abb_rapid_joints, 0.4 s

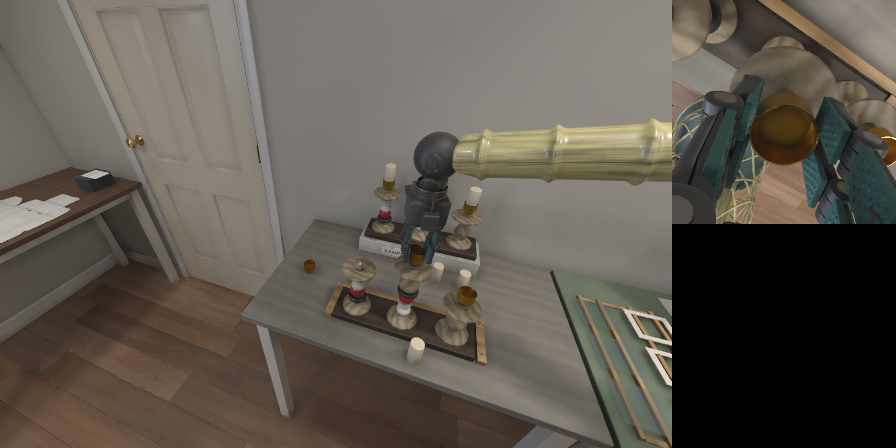R joints 122 34 67 112 -68 -77 -118, 651 -52 276, 0 0 -100, 15 -99 0, 39. Torso joints 610. Base. Camera 136 20 695, 79 19 -58, 23 -97 0
MoveAbsJ [121.6,34.0,67.1,112.4,-67.5,-77.1,-118.3], vmax, fine, tool0;
g_MoveTo 38.8;
Set_torso [610.0];
Set_base [0.0,0.0,0.0];

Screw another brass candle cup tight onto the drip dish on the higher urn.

MoveAbsJ [126.7,31.8,60.8,112.2,-63.7,-72.7,-70.5], vmax, fine, tool0;
g_MoveTo 29.2;
Set_torso [608.5];
